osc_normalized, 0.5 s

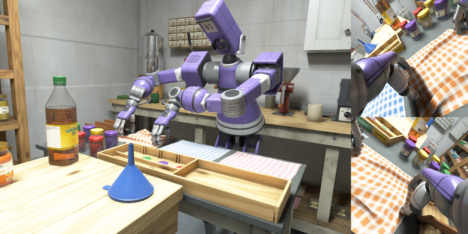R 432 -386 19, 0 0 -100, 100 4 0, 67, tips 15 7 124, 21 87 126, 4 90 125, -13 84 122. L 425 -175 19, -1 0 -100, -100 2 1, 80, tips 15 0 124, 21 -93 125, 4 -97 126, -12 -94 122. Base. Camera 1318 491 333, -82 -54 -18, -56 83 3

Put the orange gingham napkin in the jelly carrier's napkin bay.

[0.002, -0.002, 0.036, 0.000, 0.000, 0.000, -0.63, 0.000, -0.044, 0.000, 0.000, 0.038, 0.000, 0.000, 0.026, 0.000, 0.000, 0.070, 0.000, 0.003, 0.003, 0.034, 0.000, 0.000, 0.000, -0.64, 0.000, 0.000, 0.000, 0.000, 0.000, 0.000, 0.000, 0.016, -0.006, 0.000, 0.000, 0.000, 0.000, 0.000, 0.000]
